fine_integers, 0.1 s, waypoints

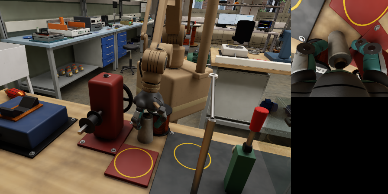R 456 359 83, 12 3 -99, 71 -70 6, 64, tips 0 -40 120, 36 21 120, -40 23 120. Camera 784 804 459, -52 -73 -45, -82 56 5
45642,35913,8327,28743,12137,1943,6434,0,-4040,11978,3581,2067,11977,-3981,2299,11976

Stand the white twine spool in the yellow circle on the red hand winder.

45640,35901,8247,28786,12083,1930,6030,0,-4008,11985,3416,2001,11983,-3567,2061,11982
